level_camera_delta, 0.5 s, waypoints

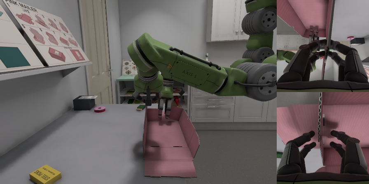R 115 308 848, -14 99 1, -7 0 -100, 42, tips 18 -29 147, 18 29 147, -18 28 147, -18 -29 147. L 37 160 633, 7 64 76, -99 -2 10, 0, tips 18 18 143, 18 4 141, -18 2 142, -18 15 144. Base. Camera 1215, -1 22 98, 100 4 0

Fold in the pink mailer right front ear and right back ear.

R500501496500500500486t500509500i500493500m500493500r500507500 L501508499499500498500t501485494i500519486m500521485r500473487 B500500500
